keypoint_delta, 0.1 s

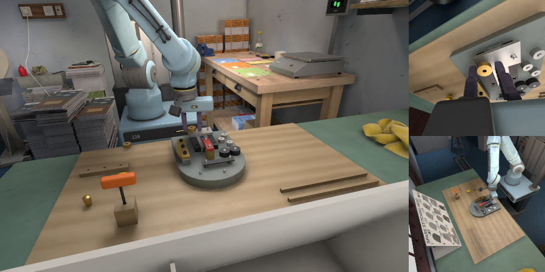R -61 272 615, 0 100 0, 100 0 3, 30. Camera 349, -2 44 90, 100 4 0

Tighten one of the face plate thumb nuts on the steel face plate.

R500500500530500501470500499
